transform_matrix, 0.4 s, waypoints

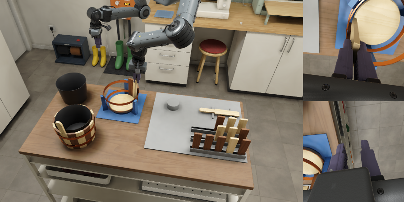R 320 -260 280, 0 0 -100, -72 -70 0, 25. L 327 153 240, 6 -7 -100, 63 -77 10, 10. Base. Camera 996 1062 1155, -47 -55 -69, -76 65 1
right matrix: 0.697 -0.718 0.000 0.320 -0.718 -0.697 -0.002 -0.260 0.001 0.002 -1.000 0.280; gripper: 0.025
left matrix: 0.774 0.631 0.062 0.327 0.634 -0.770 -0.075 0.153 0.000 0.097 -0.995 0.240; gripper: 0.010
base: 0.000 0.000 0.000

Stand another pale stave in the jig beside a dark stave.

right matrix: 0.697 -0.717 0.000 0.320 -0.717 -0.697 -0.002 -0.260 0.001 0.001 -1.000 0.280
left matrix: 0.773 0.631 0.063 0.323 0.634 -0.769 -0.076 0.151 0.001 0.099 -0.995 0.184; gripper: 0.007
